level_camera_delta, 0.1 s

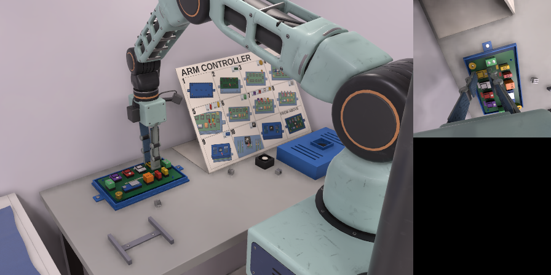R -158 557 979, 0 100 1, 59 1 -81, 28. Base. Camera 598, -1 45 89, 100 1 0

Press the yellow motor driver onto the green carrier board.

R500515500499500500472 B500500500
